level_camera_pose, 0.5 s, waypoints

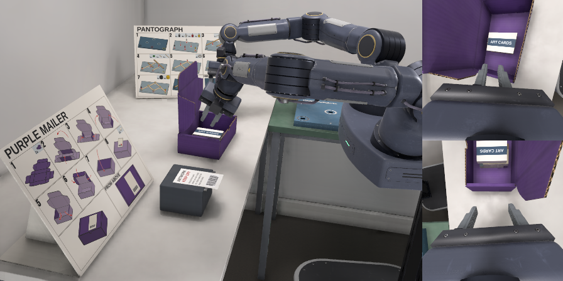R 59 575 1611, -9 89 -44, -98 0 19, 71. L 16 560 1361, -31 85 43, 89 42 -17, 23. Base. Camera 677, 2 42 91, 100 -4 0
R515644653491589456402500519071 L504640590469585543589542483023 B500500500

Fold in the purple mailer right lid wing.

R495639658493593463402500519015 L505645579500588548598510481091
